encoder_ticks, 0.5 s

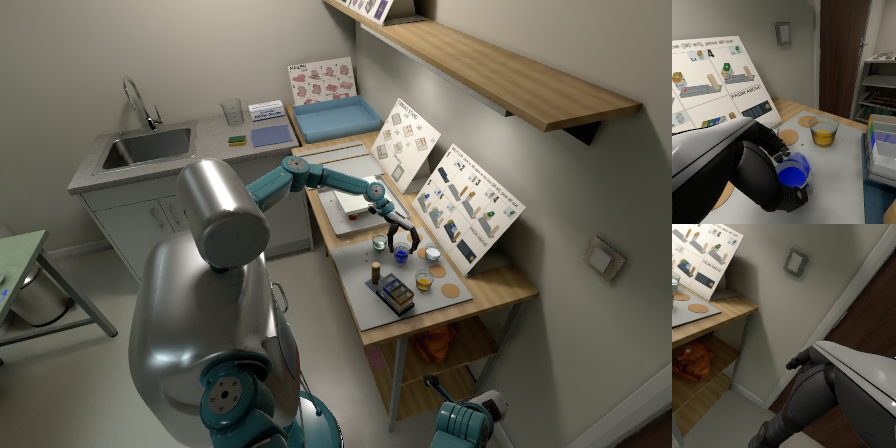R joints 105 73 -110 114 69 -42 55, 495 -293 1027, 0 28 -96, 100 2 0, 71, tips 15 -12 123, 16 105 124, 6 43 74. L joints 89 51 -105 71 139 -38 -21, 571 245 969, -20 -49 -85, -92 39 -1, 48, tips 15 -13 124, 21 -76 125, 5 -76 125. Torso joints 354. Base. Camera 183 -503 1832, 16 73 -66, 96 -26 -6
3244,2879,794,3350,2838,1567,2671,71,15,-12,123,16,105,124,6,43,74,3055,2625,856,2855,3625,1612,1813,48,15,-13,124,21,-76,125,5,-76,125,354,0,0,2048

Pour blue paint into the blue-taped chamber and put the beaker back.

3244,2879,794,3350,2838,1567,2672,71,15,-12,123,16,105,124,6,43,74,3041,2622,861,2851,3624,1622,1810,33,16,-31,121,21,-65,124,5,-69,123,354,0,0,2048
